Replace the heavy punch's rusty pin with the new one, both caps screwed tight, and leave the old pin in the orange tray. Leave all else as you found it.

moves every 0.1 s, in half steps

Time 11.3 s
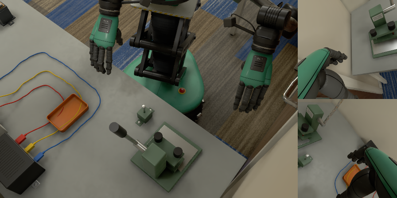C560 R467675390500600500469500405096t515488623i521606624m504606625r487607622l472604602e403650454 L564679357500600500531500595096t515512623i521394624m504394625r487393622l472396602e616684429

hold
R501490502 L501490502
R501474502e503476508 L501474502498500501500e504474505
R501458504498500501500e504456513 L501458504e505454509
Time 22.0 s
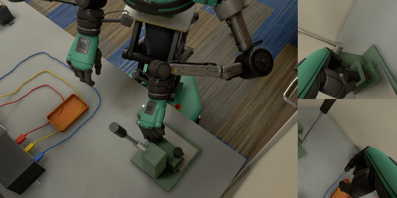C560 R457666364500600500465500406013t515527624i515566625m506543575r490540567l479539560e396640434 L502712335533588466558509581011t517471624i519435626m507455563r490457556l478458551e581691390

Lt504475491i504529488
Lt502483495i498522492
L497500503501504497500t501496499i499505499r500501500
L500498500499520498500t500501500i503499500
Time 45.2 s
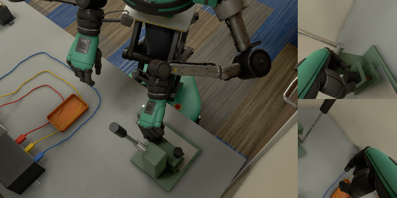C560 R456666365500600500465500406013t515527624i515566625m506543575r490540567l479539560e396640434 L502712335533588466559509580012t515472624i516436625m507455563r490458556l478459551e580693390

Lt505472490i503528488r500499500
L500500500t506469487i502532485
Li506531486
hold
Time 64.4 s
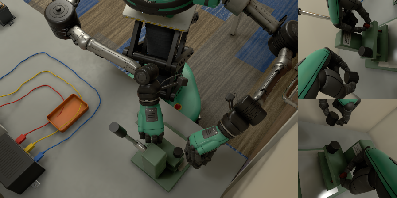C560 R500711335501600493509493401001t515535624i516559625m506543574r490540567l479539560e429659413 L531703311493588453600509501013t515473624i515435625m507455563r490457557l478458551e605674399

Rt500502499i500498499r500500499
Rt501506498i501495498m500501499r500500498l500500498
Rt501512497i501492497m500500497r500500497l501500497
Rt501512497i501491497r500500497
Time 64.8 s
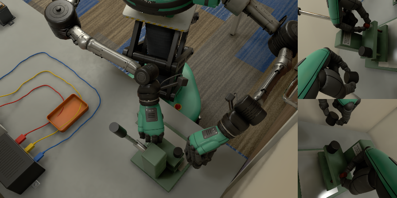C560 R500711335501600493509493401000t515536624i516557625m506543572r490540564l479539558e429659413 L531703311493588453600509501013t515473624i515435625m507455563r490457557l478458551e605674399

Rt501509497i501492497m500500497r500500497l501501497
Rt501505499i501496499m500500497r500500497
Rt501504499i501497499m500500497r500500497l500500498
Rm500500497r500500497l500500498
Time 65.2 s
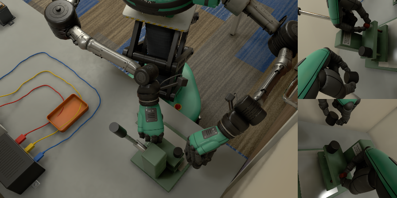C560 R500711335501600493509493401000t515535624i516557625m506543569r490540561l479540555e429659413 L531703311493588453600509501013t515473624i515435625m507455563r490457557l478458551e605674399

Ri500497499r500501498l500501498
Rm500501498l500501499
hold
hold
hold
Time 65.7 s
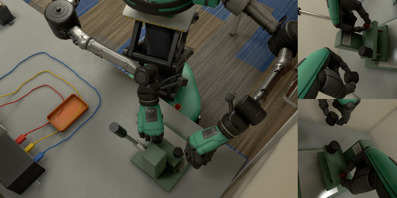C560 R500711335501600493509493401001t515535624i516557625m506545567r490541559l478541554e429659413 L531703311493588453600509501013t515473624i515435625m507455563r490457557l478458551e605674399

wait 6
Rt500502500i500499500
Rt500499500i500501500
Rt500499500i500501500
Rt500498500i500502500
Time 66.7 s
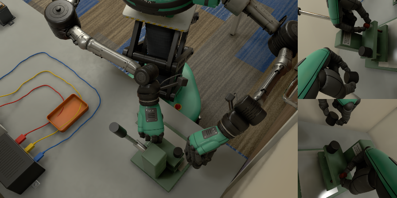C560 R500711335501600493509493401002t515534624i516559625m506545567r490541559l478541554e429659413 L531703311493588453600509501013t515473624i515435625m507455563r490457557l478458551e605674399

Rt500498500i499503500
Rt500497500
hold
Ri500502500m500500502r500500502l500500502
Rm500499505r500499504
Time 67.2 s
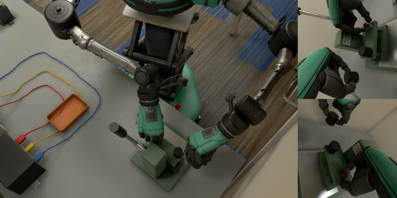C560 R500711335501600493509493401007t514531624i515561625m506545567r490541560l478541554e429659413 L531703311493588453600509501013t515473624i515435625m507455563r490457557l478458551e605674399

Ri500502500r500499504
Rt501499500m500499504r500500504l500500502
R504498501m500500502r500500502
Rm500500502r500500502l500500502
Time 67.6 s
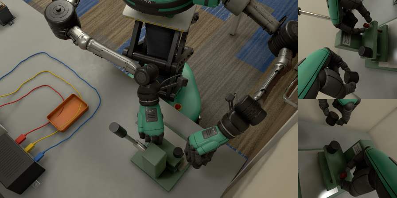C560 R500711335501600493509493401008t515530624i516563625m506543572r490540565l478541557e429659413 L531703311493588453600509501013t515473624i515435625m507455563r490457557l478458551e605674399

Rm500500502
hold
Rl501498502
Rt500501500
Rt500505500i500496500
hold
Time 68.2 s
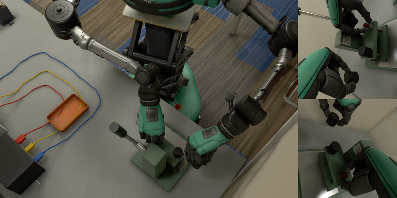C560 R501711335501600493509493401006t515531624i516563625m506543574r490540566l479539560e429659413 L531703311493588453600509501013t515473624i515435625m507455563r490457557l478458551e605674399

Rt500505500i500496500
Rt500500499i501495500
Rt500499499
Rt500499500i500497500
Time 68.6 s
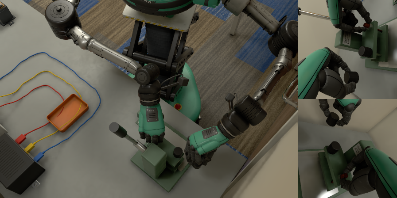C560 R501711335501600493509493401003t515533624i516558626m506543574r490540566l479539560e429659413 L531703311493588453600509501013t515473624i515435625m507455563r490457557l478458551e605674399

Rt500507499i500497499
Rt501512497i501494497m500500497r500501498l500501498
Rt501515496i501491496r500500497l501500497
Rt502512496i502490496m500500497l501500497
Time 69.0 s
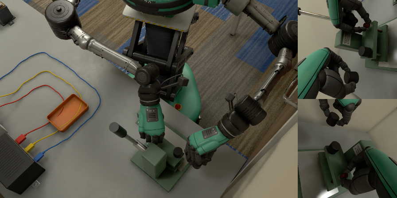C560 R501711335501600493509493401000t515535624i516557625m506543572r490540564l479539557e429659413 L531703311493588453600509501013t515473624i515435625m507455563r490457557l478458551e605674399

Rm500500497r500500497l501500497 Lt499494498i501507498
Rm500500497r500500497
Rt501511497m500500497l500500498
Rm500500497r500500497l500500498
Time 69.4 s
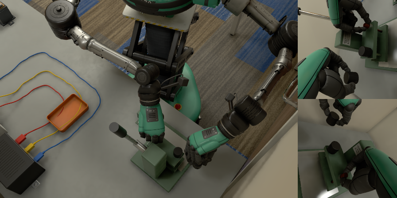C560 R501711335501600493509493401000t515535624i516557625m506543569r491540561l479539555e429659413 L531703311493588453600509501013t514474624i516436625m507455563r490457557l478458551e605674399

hold
Rm500500497r500501497l500501498
Lt502493499i501506499
Rm500500497l500501498
Rt502511497m500501498r499501499
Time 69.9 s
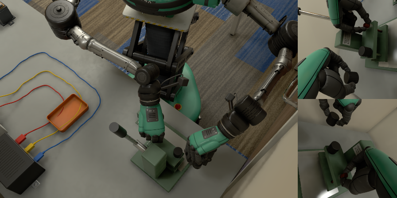C560 R501711335501600493509493401000t515535624i516557625m507544565r491541558l479540552e429659413 L531703311493588453600509501013t515473624i516435625m507455563r490457557l478458551e605674399

hold
hold
R500490500m500501499r500501499l500501499
R500476500
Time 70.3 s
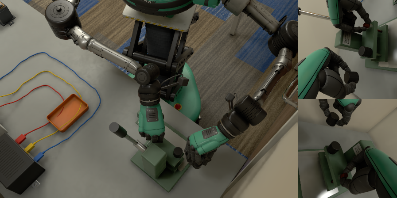C560 R501710335501600493509493401001t515535624i516557625m507545563r490542557l478541551e429659413 L531703311493588453600509501013t515473624i516435626m507455563r490457557l478458551e605674399

R500456500
R500442500
R500432500
R500432500
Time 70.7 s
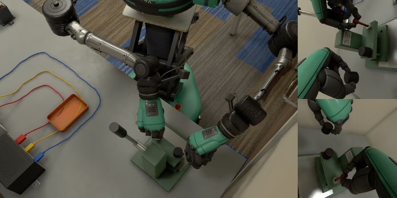C560 R501701335501600493509493401001t515535624i516557625m507545563r490542556l478542551e429654413 L531703311493588453600509501013t515473624i516435626m507455563r490457557l478458551e605674399

R484444508499498503500
R459464518498494507500e462488513
R427488528497492511500
R401506539498490513500
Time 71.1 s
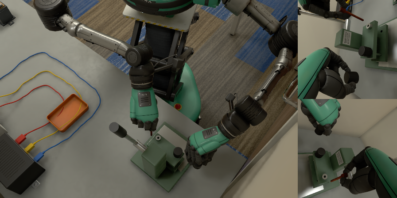C560 R493692338497600491513492401001t515535624i516557625m507545563r490542556l478542551e422651416 L531703311493588453600509501013t515473624i516435626m507455563r490457557l478458551e605674399

R387520546497488516500
R385520548497488516500
R385520548497488516500
R385520548497488516500
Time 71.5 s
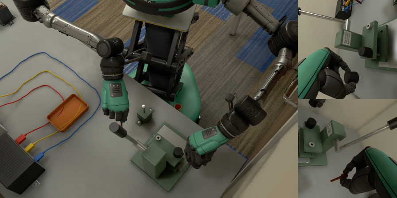C560 R470695347487598488522491403001t515535624i516557625m507545563r490542556l478542551e402651427 L531703311493588453600509501013t515473624i516435626m507455563r490457557l478458551e605674399

R385520548497488516500
R385520548497488516500
R385520548497488516500
R387520548497488518500
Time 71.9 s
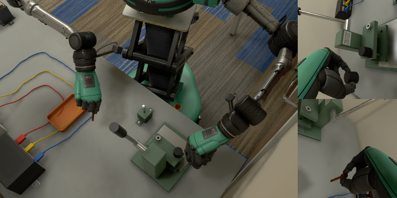C560 R446699357477596483531490405001t515535624i516557625m507545563r490542556l478542551e386652445 L531703311493588453600509501013t515473624i516435626m507455563r490457557l478458551e605674399

R389520547497488518500
R391520546497488516500
R400518541498490513500
R413514535497490511500
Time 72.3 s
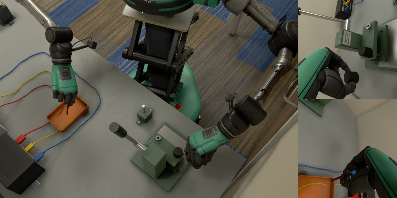C560 R423703366468592478540492408001t515535624i516557625m507545563r490542556l478542551e378653465 L531703311493588453600509501013t515473624i516435626m507455563r490457557l478458551e605674399

R439516524499494509500
R465522516500496506500
R485518507
Rt503511496r500501500
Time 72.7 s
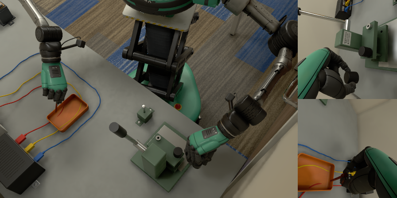C560 R414707370464590476543493410001t515535624i516557625m507545563r490542556l478542551e376654474 L531703311493588453600509501013t515473624i516435626m507455563r490457557l478458551e605674399

hold
hold
hold
hold
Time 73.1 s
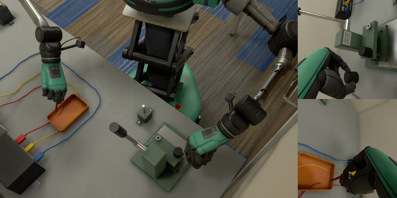C560 R414707370464590476543493410001t517536624i516557625m507545563r490543556l478542550e376654474 L531703311493588453600509501013t515473624i516435626m507455563r490457557l478458551e605674399

R502500499
Rt500511497
hold
R500498500
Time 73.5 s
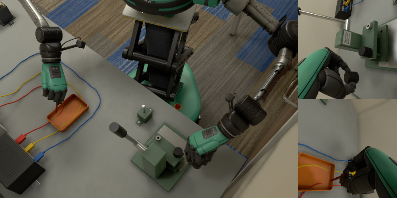C560 R414707370464590476543493410001t517536624i516557625m507545563r490543556l478542550e376654473 L531703311493588453600509501013t515473624i516435626m507455563r490457557l478458551e605674399

hold
hold
R502514499500498500500
R504534501
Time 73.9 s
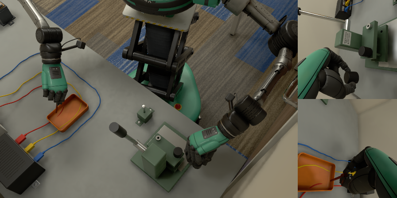C560 R414708369464590476543493410001t517536624i516557625m507545563r490543556l478542550e376654473 L531703311493588453600509501013t515473624i516435626m507455563r490457557l478458551e605674399

R504548501500496500500
R504552501500496500500
R509542503500496500500
R518528509
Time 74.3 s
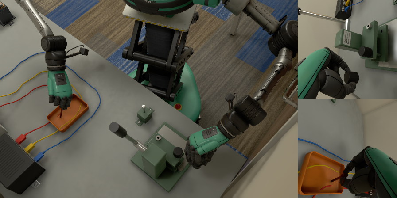C560 R416718370465590475546493411001t516536624i516557625m507545563r490543556l478542550e377658472 L531703311493588453600509501013t515473624i516435626m507455563r490457557l478458551e605674399

R528524514
R531534517
R530542515
R525542513
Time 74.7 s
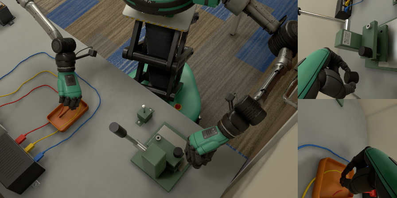C560 R422724372465590475546494411001t516536624i516557625m507545563r490543556l478542550e377661470 L531703311493588453600509501013t515473624i516435626m507455563r490457557l478458551e605674399

R518538511t500510497i501491497
R511530507t500506498i500494498
R506518504t500504499i500496499m500499502r500500501l500500501
R503506501499500498500m500499503r500499502l500499502
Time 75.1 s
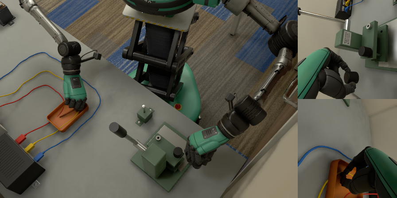C560 R424731374465590476546494411001t516536624i516558625m507545563r490543557l478542551e378664469 L531703311493588453600509501013t515473624i516435626m507455563r490457557l478458551e605674399

Rl501499503
Ri501495499m500500502r500499502
hold
Rt500502499i500498499r499500500l500500499
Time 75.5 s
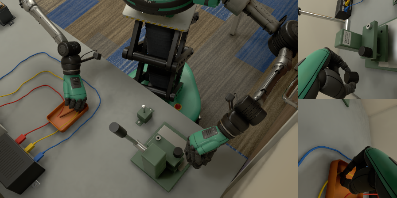C560 R424730374466591475546493411000t516536624i516557626m507544566r490542559l479541553e378664469 L531703311493588453600509501013t515473624i516435626m507455563r490457557l478458551e605674399

Rt500499500i500501500m500500499r500500499 Lt502494499
hold
Rt500498500i500502500
Rt500496500i499505500m500499502r500500501l500500501
